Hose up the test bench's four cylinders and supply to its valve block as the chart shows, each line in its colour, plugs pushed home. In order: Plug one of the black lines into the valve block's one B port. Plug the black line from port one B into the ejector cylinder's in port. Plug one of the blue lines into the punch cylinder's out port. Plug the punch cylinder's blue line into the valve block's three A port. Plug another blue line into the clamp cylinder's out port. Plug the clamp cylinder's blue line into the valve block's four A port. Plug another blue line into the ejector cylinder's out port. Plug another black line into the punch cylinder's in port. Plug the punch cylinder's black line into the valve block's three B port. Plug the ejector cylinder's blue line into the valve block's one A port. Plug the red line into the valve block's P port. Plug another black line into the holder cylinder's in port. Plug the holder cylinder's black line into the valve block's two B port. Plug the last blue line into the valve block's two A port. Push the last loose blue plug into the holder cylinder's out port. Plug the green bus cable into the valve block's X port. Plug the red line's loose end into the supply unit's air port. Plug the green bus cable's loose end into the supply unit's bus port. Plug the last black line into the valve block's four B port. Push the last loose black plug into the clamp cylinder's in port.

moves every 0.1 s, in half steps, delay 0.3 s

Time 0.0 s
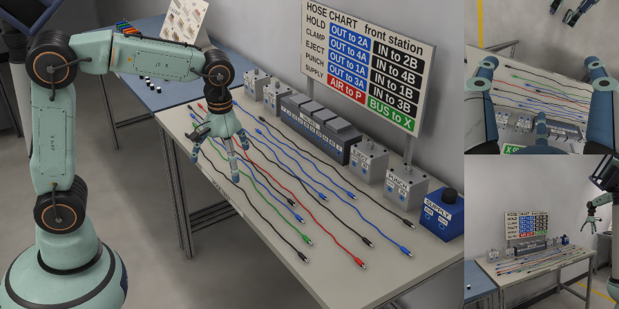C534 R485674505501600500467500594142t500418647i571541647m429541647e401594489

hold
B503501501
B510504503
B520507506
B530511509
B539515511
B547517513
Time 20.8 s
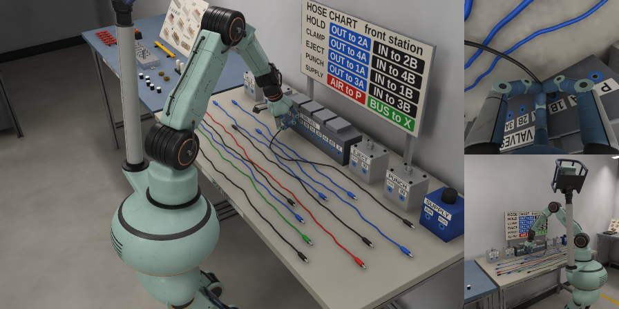C534 R539740653533593516551468580000t500493633i510504632m495501632e487619593

R498502500
R492502498
R490502496
R492500496
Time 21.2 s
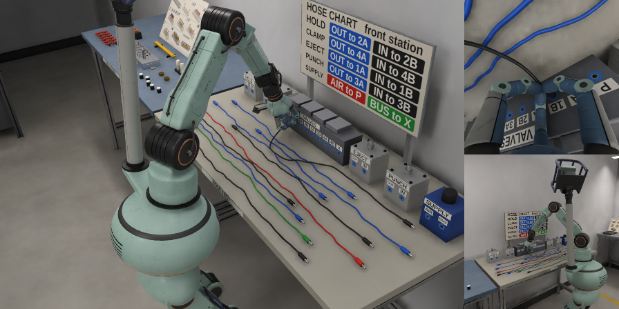C534 R539740653533593517551467580000t500493633i510504632m495501632e487618593

Rt500520482i476487475m525487472
Rt500519483i477487477m524487474
Rt500521480i474486473m526486470
Rt500522480i474485472m527485469
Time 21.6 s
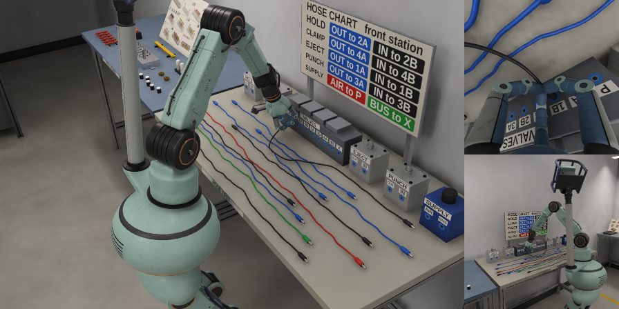C534 R538740653533593517551467579000t500494633i510505632m495502633e486617593

Rt500514486i480489480m519490479
R496498496t500499495i494497493m503499493
R494498496t500487499i505504499m489507499
R492494496t500485501i508505501m487508501
R488472490t500486503i509504502
R491452480t500495501i505502501m495503501
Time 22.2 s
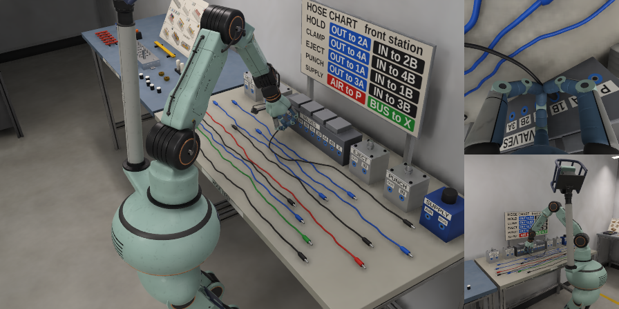C534 R538740653533593517552467579001t500493631i510506632m494503631e486617593

R507454454500502502500i501500500m499501500
R526468427500506502500t500502500
R543482411500508502500
R549494409500508502500t500501500
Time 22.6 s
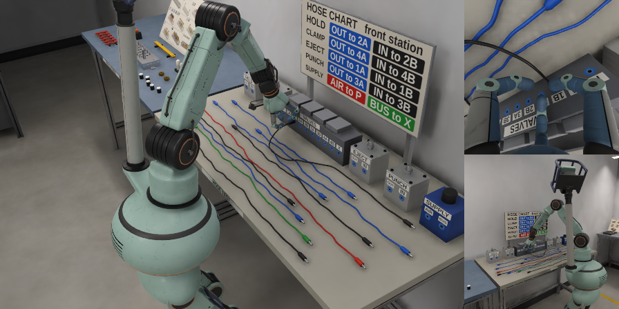C534 R536734650533593517551467579025t500478633i518510633m483510632e483613589

R549498411500508502500
R551498410500506500500
R551498408500506500500
R551496408502508502500
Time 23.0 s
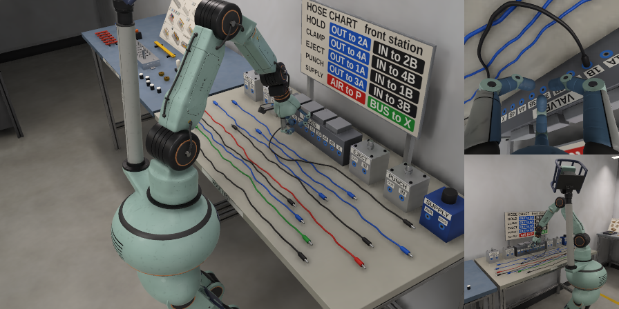C534 R545730630532593516556468576024t500480633i518510632m483510632e484608578

R549496409500508502500
R549498409500508500500
R551498410500508500500
R551498410500508502500
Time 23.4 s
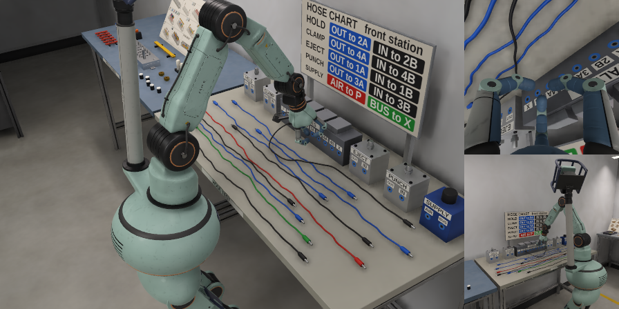C534 R557729609532593515561467572024t500480633i517510632m483510632e487606569

R551498408500506502500
R551498408500506500500
R551498408500508500500
R551498408500508500500
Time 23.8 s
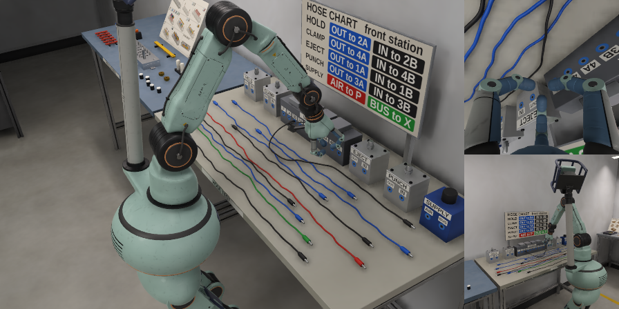C534 R568729589532594514565468569024t500480633i517510632m483510632e492606562

R549500409500508500500
R549500409500508500500
R551498408500508502500
R551498408500506502500
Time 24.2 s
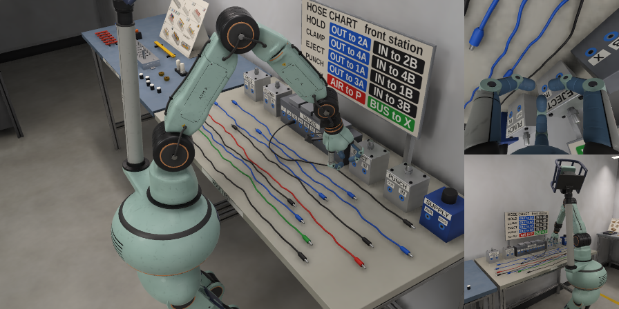C534 R579728569532594513569467565024t500480633i517510632m483510632e497608555

R551500408500506500500
R551500410502508500500
R551498410502508500500
R551498408500508500500
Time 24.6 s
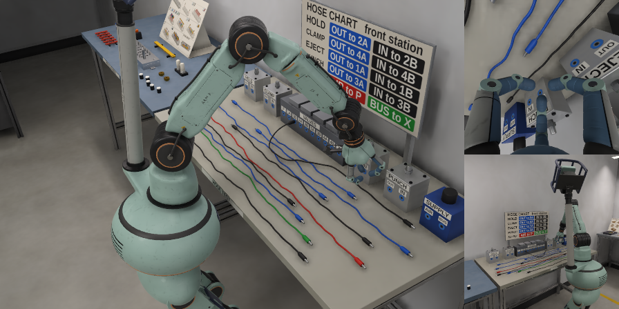C534 R590728549531594512572468561024t500480633i517510632m483510632e504612547

R549500409500508500500
R547500413500508500500
R540500429500506500500
R530500447500504500500
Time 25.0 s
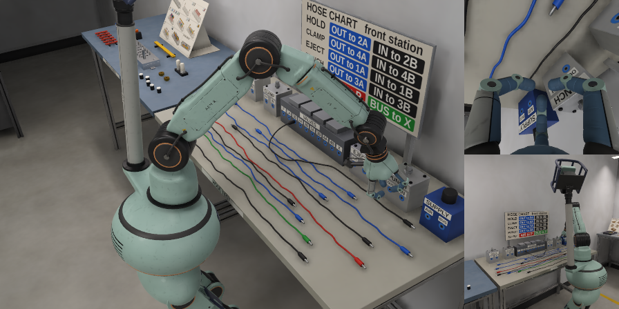C534 R602728529531594512576468556024t500480633i517510632m483510632e511619538

R515500472
hold
hold
hold
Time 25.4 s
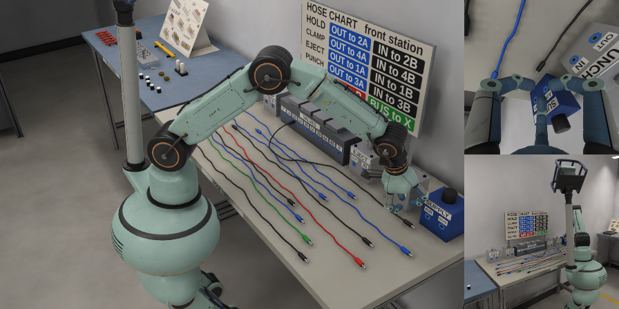C534 R609728515531595511578468553024t500480633i517510632m483510632e517626530

hold
hold
R512522506504506496500
R524546511510510492500
R526560511512510490500
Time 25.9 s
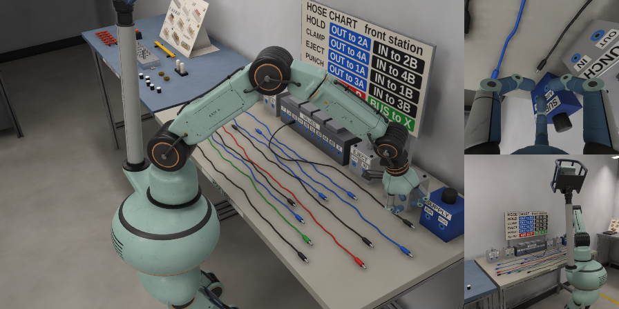C534 R609728514531594511578468553024t500480633i517510632m483510632e517627529

R524558511512510490500
R516548508508508492500
R508538504
R502534500
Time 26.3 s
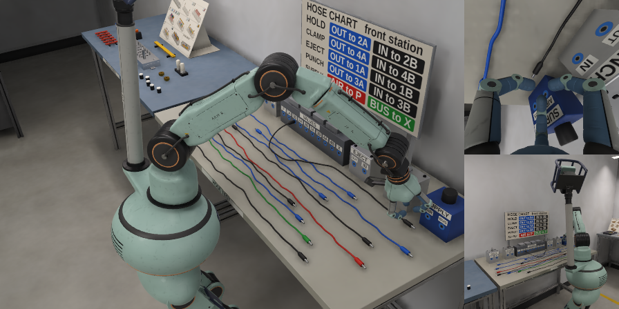C534 R614736516536592515580462547024t500480633i518510632m483510632e521632528

R502530500
R500518500
hold
Rt500498501
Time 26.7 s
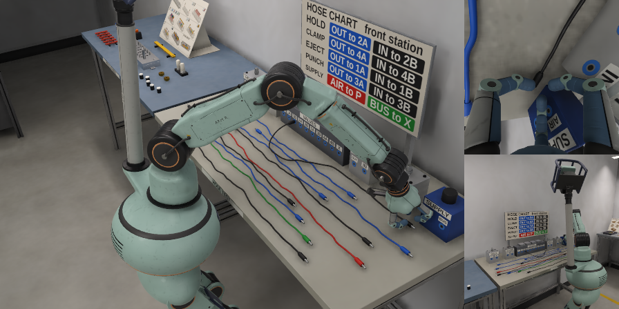C534 R616745518539590517580457542024t500480633i518510632m483510632e524637527

hold
Rt500503501i496498500m504498500
hold
R502502500t500504501i496498500m504498500
R502502500t500503501i496498500m504497500
